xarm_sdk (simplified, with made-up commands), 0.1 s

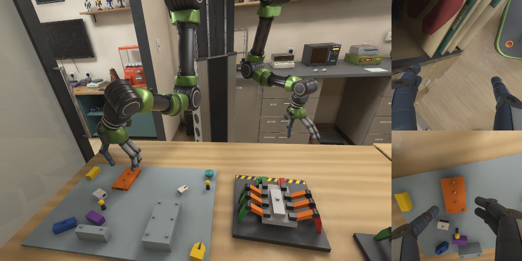R 277 -580 933, 0 1 -100, 65 76 0, 66, tips 0 -42 145, 12 41 146, -12 41 147. L 330 220 799, 42 0 -91, -91 0 -42, 126, tips 0 75 145, 12 -74 147, -12 -74 147. Base. Camera 841 -559 1312, -80 35 -48, 44 89 -8
right.set_servo_cartesian([276.7, -579.7, 933.0, 179.8, -0.3, 139.6])
right.set_gripper_position(448)
right.move_thumb(0.0, -42.3, 145.4)
right.move_index(11.5, 41.4, 146.4)
right.move_middle(-11.5, 41.2, 146.8)
left.set_servo_cartesian([330.3, 220.1, 798.6, -155.3, 0.0, -89.9])
left.set_gripper_position(850)
left.move_thumb(0.0, 75.2, 145.4)
left.move_index(11.5, -74.1, 146.5)
left.move_middle(-11.5, -74.1, 146.5)
base.move(0.0, 0.0, 0.0)

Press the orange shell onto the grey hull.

right.set_servo_cartesian([272.9, -583.8, 912.1, 179.0, -4.3, 141.6])
right.set_gripper_position(445)
right.move_thumb(0.0, -42.4, 146.1)
right.move_index(11.5, 40.9, 146.9)
right.move_middle(-11.5, 41.2, 147.2)
left.set_servo_cartesian([330.2, 220.3, 798.4, -155.3, -0.1, -89.9])
